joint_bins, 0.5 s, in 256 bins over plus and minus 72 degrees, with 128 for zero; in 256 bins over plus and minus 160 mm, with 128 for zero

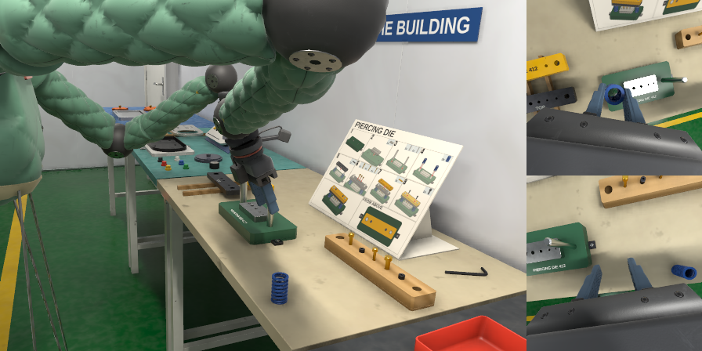R joints 99 57 -120 136 -128 68 88, 603 -224 995, 39 1 -92, 0 -100 -1, 47. L joints 44 32 -45 122 -133 101 32, 709 81 1053, 36 -19 -91, -48 -87 -1, 31. Torso joints 779. Base. Camera 141 -1060 1315, 46 85 -26, 88 -46 4

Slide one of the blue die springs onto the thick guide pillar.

128 153 122 135 121 131 130 125 126 130 124 130 127 123 130 48 129 128 128 128
